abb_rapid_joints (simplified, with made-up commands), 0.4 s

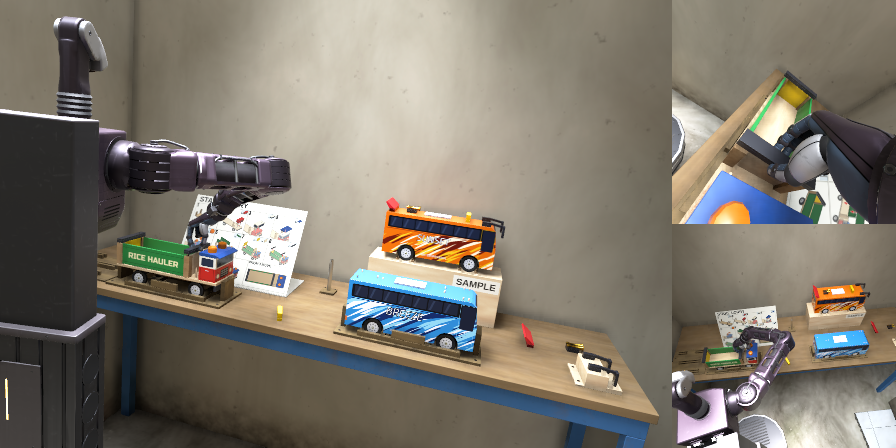R joints 89 51 -110 96 115 -40 -42, 483 -129 934, -7 2 -100, 31 95 0, 14, tips 13 23 105, 20 49 105, 5 51 105, -8 36 49, -18 34 44. Torso joints 707. Base. Camera -962 -614 1358, 98 4 -20, 7 -99 11
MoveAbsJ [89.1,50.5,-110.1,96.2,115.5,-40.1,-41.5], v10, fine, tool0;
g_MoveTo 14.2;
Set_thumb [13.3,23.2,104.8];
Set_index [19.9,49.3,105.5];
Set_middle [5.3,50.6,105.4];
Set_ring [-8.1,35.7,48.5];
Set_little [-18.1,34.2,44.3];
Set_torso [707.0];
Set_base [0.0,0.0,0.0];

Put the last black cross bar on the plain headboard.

MoveAbsJ [89.0,50.6,-109.4,95.6,116.3,-41.5,-42.7], v10, fine, tool0;
g_MoveTo 0.3;
Set_thumb [14.0,31.4,103.1];
Set_index [18.9,43.6,104.0];
Set_middle [5.8,48.0,104.4];
Set_ring [-8.2,35.0,48.2];
Set_little [-17.9,34.2,44.2];
Set_base [0.0,0.1,0.0];
